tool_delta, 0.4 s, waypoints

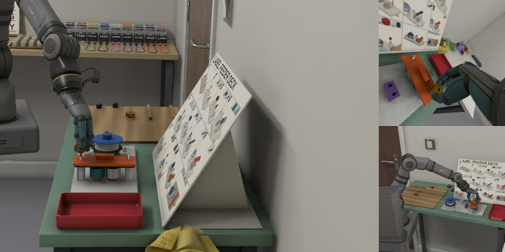R -209 447 1280, 0 100 0, 43 0 -90, 19, tips 13 23 105, 20 54 105, 5 56 106. Base. Camera 541, 1 29 96, 100 -5 0

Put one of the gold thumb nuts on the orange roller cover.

R500500514500500500485t500511497i499496499m501494498 B500500500
